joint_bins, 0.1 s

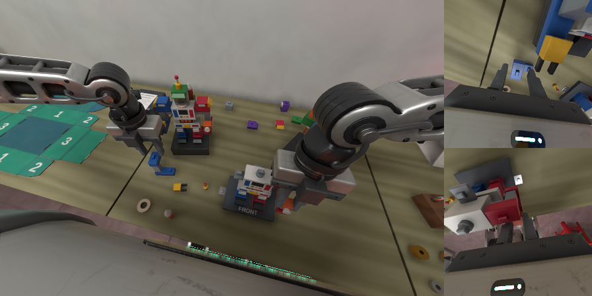R joints 101 37 -104 136 -77 76 98, 234 -100 131, -20 1 -98, -4 -100 0, 21. L joints 111 70 -124 132 -95 75 71, 319 268 92, 0 0 -100, 18 -98 0, 41. Torso joints 374. Base. Head 12 54. Camera 111 15 457, 58 12 -81, 21 -98 0

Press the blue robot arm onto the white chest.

127 127 127 128 126 127 128 0 121 128 132 127 124 127 129 95 127 128 128 128 128 128
